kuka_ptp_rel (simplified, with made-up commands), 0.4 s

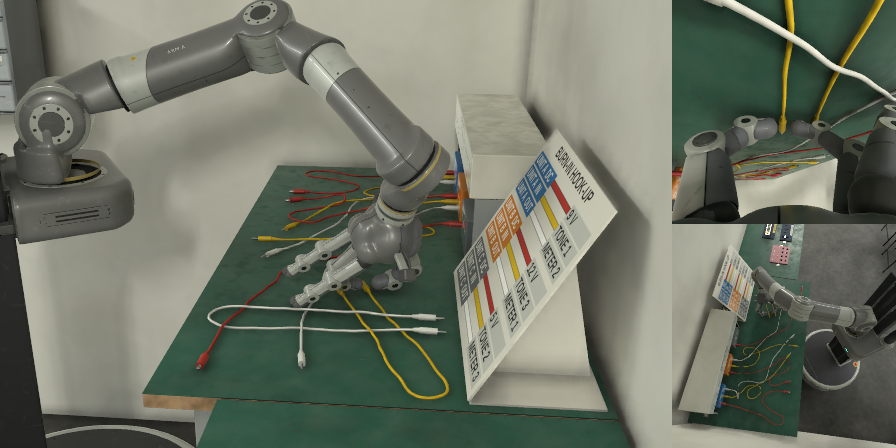R joints 16 68 -61 82 25 116 67, 464 -368 10, 0 46 -89, -98 17 9, 15, tips 0 -21 158, 30 124 158, 0 18 160, -30 125 157. Torso joints 677. Base. Camera -120 -1391 560, 43 83 -35, 89 -46 0

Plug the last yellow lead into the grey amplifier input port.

PTP_REL {A1 0.04, A2 0.32, A3 0.11, A4 -0.02, A5 0.37, A6 -0.26, A7 0.05}
